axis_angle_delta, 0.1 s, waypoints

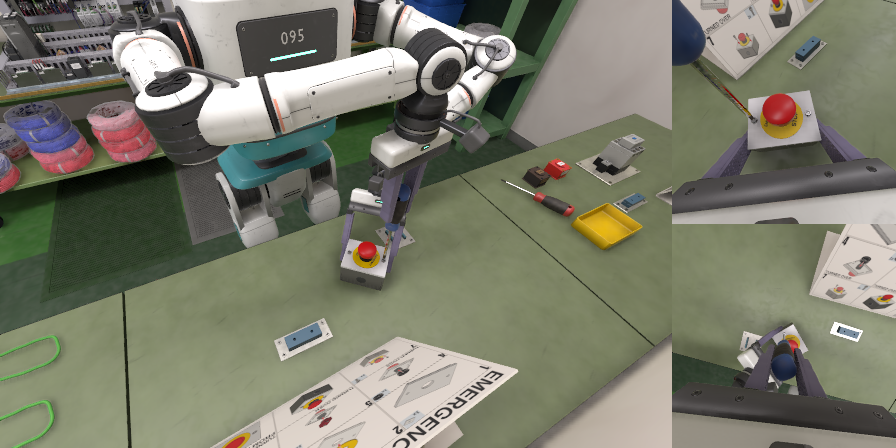R 464 36 235, 1 0 -100, 5 -100 0, 35. L 429 20 31, 39 -44 -81, -74 -67 0, 101. Base. Camera 723 -274 638, -54 37 -76, 53 84 3

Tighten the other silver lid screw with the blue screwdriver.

right position: 0.0 -0.1 0.0; rotation: 0.00 0.00 1.00 50.8; gripper: 0.0
left position: -0.1 0.0 0.1; rotation: -0.46 -0.88 0.11 0.1; gripper: 9.1
base: 0.0 0.0 0.0
